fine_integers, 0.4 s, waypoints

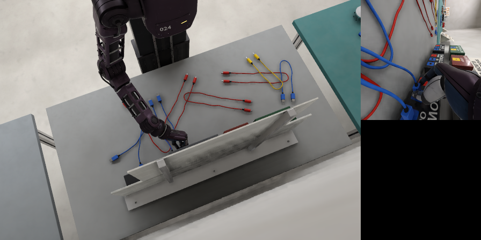R 415 -91 897, 70 -1 -71, -1 100 -2, 5, tips 14 26 104, 14 48 106, 6 38 52, -9 37 47, -18 35 43. Base. Camera 639 -170 2058, -29 9 -95, 36 93 -2
41477,-9098,89703,-186,23600,-198,459,1382,2583,10420,1379,4811,10579,565,3795,5227,-887,3654,4675,-1821,3473,4280,0,0,0

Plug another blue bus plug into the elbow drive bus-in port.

42164,-9253,89805,-1767,23575,-206,0,1686,5778,8823,2082,1599,8676,560,3694,5360,-859,3634,4679,-1783,3471,4285,4,-82,6
